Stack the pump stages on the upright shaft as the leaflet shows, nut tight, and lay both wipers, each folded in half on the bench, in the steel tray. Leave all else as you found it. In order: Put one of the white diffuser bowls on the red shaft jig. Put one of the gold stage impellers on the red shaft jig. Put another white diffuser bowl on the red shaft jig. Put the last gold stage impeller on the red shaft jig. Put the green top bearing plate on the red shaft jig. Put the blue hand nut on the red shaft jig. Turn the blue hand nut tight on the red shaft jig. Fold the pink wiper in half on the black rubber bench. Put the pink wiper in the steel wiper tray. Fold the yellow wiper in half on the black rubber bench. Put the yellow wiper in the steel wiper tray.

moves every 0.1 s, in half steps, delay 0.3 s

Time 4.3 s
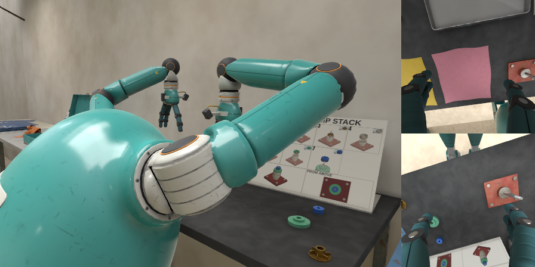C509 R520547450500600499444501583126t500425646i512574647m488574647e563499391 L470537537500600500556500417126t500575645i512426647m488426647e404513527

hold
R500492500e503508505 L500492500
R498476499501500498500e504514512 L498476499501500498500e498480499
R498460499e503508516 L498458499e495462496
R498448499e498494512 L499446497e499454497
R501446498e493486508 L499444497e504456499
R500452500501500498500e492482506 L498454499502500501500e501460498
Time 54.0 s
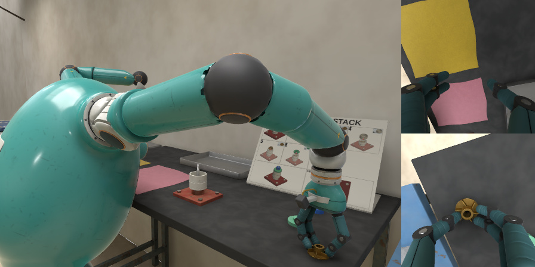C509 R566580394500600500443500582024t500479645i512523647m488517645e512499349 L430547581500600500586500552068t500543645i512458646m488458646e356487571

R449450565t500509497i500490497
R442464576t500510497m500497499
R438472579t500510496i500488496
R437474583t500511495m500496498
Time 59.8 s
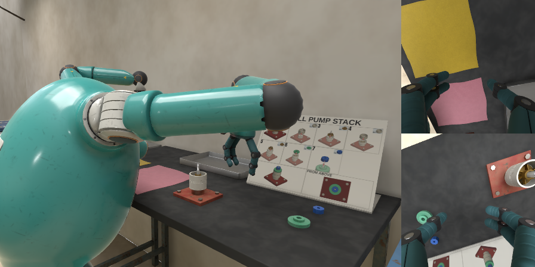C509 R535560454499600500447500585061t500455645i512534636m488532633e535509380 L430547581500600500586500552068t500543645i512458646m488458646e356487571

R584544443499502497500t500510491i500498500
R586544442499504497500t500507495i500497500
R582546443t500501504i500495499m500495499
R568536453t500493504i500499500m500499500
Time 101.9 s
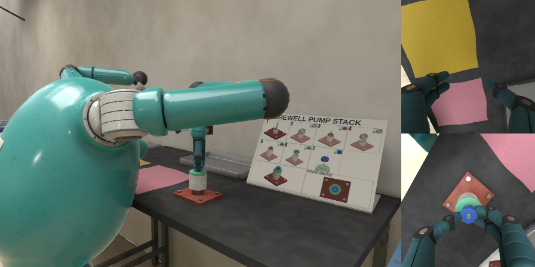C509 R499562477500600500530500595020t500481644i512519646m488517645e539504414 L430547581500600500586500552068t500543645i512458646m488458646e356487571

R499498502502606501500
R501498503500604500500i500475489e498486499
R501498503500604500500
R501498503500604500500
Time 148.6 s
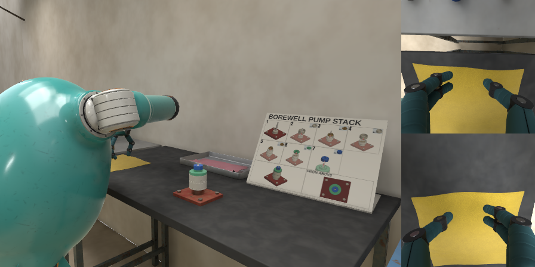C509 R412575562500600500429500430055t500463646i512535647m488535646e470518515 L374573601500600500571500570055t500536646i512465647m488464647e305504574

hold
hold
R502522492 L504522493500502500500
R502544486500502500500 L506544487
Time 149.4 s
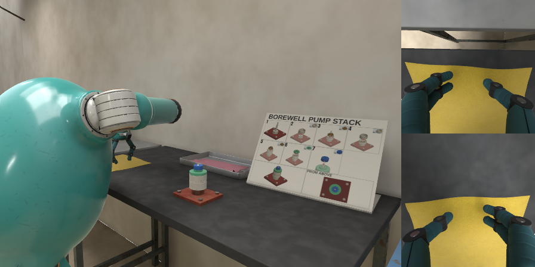C509 R412582560500600500428500430055t500463646i512535647m488535646e471523514 L375581599500600500572500570055t500536646i512465647m488464647e306507575

hold
Li500501500m500501500
hold
L500510500
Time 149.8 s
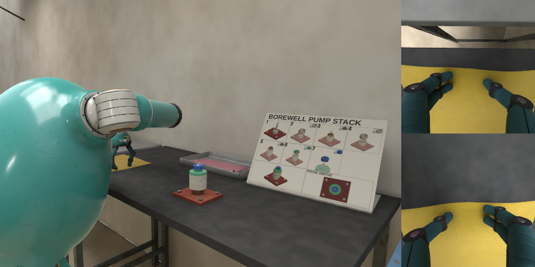C509 R412586560500600500428500431055t500463646i512535646m488535646e471525514 L375584599500600500572500569055t500536645i512465646m488465646e306508575

Rt500505500i500496501m500496501 Lt500496500i500504500m500504500
R499506502500500500500t500512500i500488501m500488501 L500506500t500488500i500512500m500512500
R501502503499498502500m500488500 L500502500500498500500
Rt500513500i500488500m500487500 Lt500501500i500512500m500512500
R503504503501500498500t500513499i500501499m500486499 Li500512500m500512500
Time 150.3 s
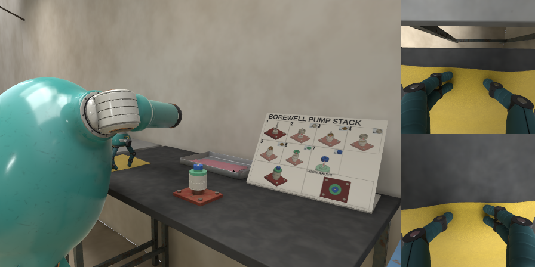C509 R412586560499600499428499430050t500467646i512533647m488533647e471525514 L375584599500600500572500569052t500535646i512466646m488466646e306508575

Rt500505500i500496499m500497500 Li500512500m500512500
R501504503501502498500t500513495i500484496m500490496 Li500512500
Rt500524488i500473492m500482492 L501504504501502498500t500484497i500508497m500508497
Rt500531482i500468489m500475489 L503504505t500469491i500519492m500514493
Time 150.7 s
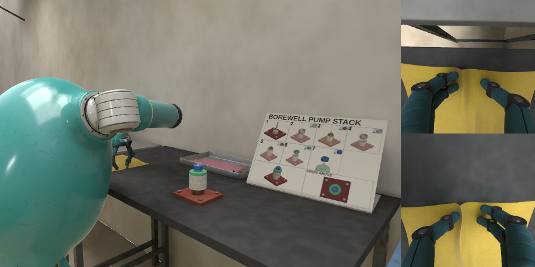C509 R412586560499600499429498430028t500480646i512531647m488519647e471525514 L374584599500600500571500570039t500534646i512476647m488478647e306508575

Rt500523486i500477491m500480491 Lt500461484i500527488m500521489
R502500501t500516491i500486495m500483493 Lt500504502i500499502m500498502
Rt500515492i500488496 Lt500511507i500494505
Rt500515493m500484494 Lt500500503i500499502m500499502
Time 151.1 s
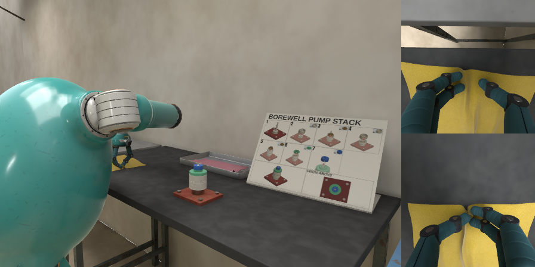C509 R412586560499600499428499431000t500497638i512508641m488508642e471526514 L375585599500600500572500569000t500508638i512494641m488496641e306508575

Rt500514493i500489496m500485494 Lt500479491i500513494m500513494
Rt500511495i500491497m500487495 Lt500470483i500521489m500522489
Rt500509496i500493498m500489496 Lt500480489i500516492m500517492
Rt500507497i500494498m500490496 Lt500484491i500514494m500513494
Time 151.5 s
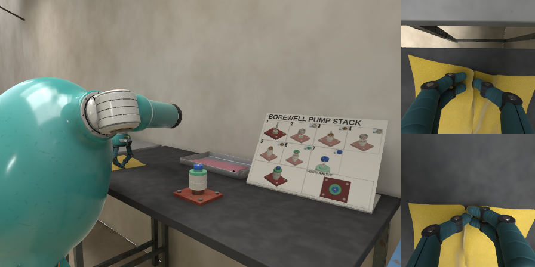C509 R413586560499600499428499431000t500497640i512508643m488508644e471525514 L375585599500600501572499569006t500514643i512490645m488491645e306508575

Rt500504499i500497499m500493498 Lt500487494i500511496m500510496
Rt500501501i500499500m500495499 Lt500490496i500509497m500508497
Rt500506497i500495498m500491496 Lt500484492i500513494m500513494
R500504500500498500500t500517490i500486493m500482491 L500500500500498500500t500477486i500519490m500518490
R500504500t500523485i500480490m500477488 Li500520490m500519490
Rm500477488 Lt500476486
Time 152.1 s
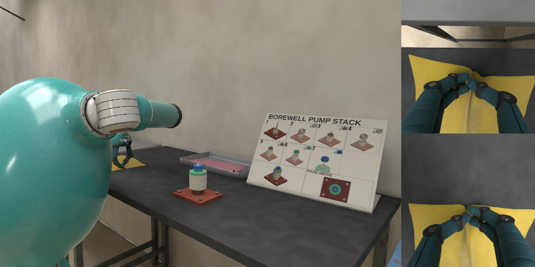C509 R412586560499600499428499431000t500497641i512509644m488508645e471525514 L375585599501600501572499569000t500508642i512494644m488496644e306508575

hold
Lt500476485i500520489m500519489
R502492501500502500500 L502492501500502500500t500476485i500520489m500520489
R504470506 L505470504
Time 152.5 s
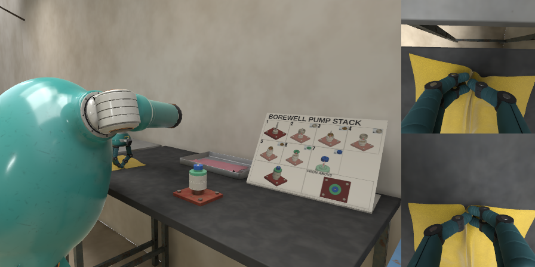C509 R412586560499600499429499430000t500498641i512508644m488508645e471525514 L375584599501600501571499570000t500507642i512495644m488497644e306508575

R505448510501502498500m500476487 L509450505
R505436510i500481490 L513438506499500502500
R504448508501500498500 L511448506
R503472505 L506474502
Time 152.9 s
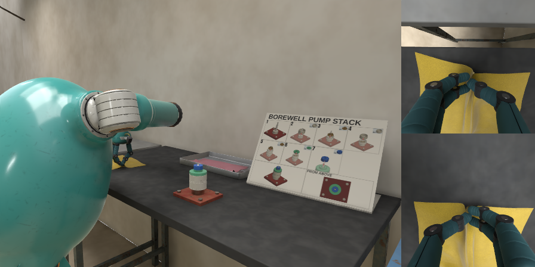C509 R413578561499600500428499431000t500498641i512508644m488508645e471522514 L376577600500600501572499569000t500507642i512495644m488497644e306506575

hold
L500500500
hold
hold
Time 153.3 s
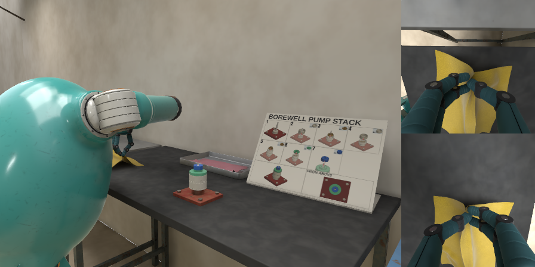C509 R414573562500600500428500431000t500498641i512507644m488508645e471518515 L377572600500600500572500569000t500507642i512495644m488497644e307505575

hold
R505470504506500496500 L505470504504500493500
R508436507512500489500e497448501 L508436509510500489500
R510410509516500484500e492428499 L511410512516500484500
R513406513517500480500e488428498 L515406513519500481500
R527422526520500477500 L527420526520500477500
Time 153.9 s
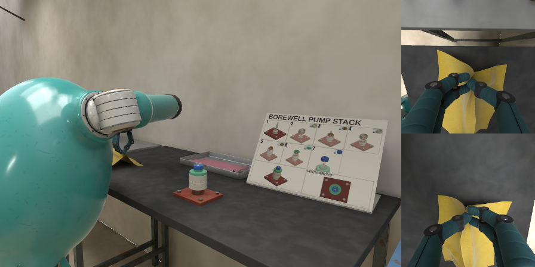C509 R415566563504600504428506431000t500498641i512507644m488508645e471513515 L378565601504600504572494569000t500507642i512495644m488497644e305502574

R538450533520500477500 L537450535520500477500
R524496523516500482500 L524496525516500484500
R500534500509500490500 L500534500509500490500
R471548474 L471546474
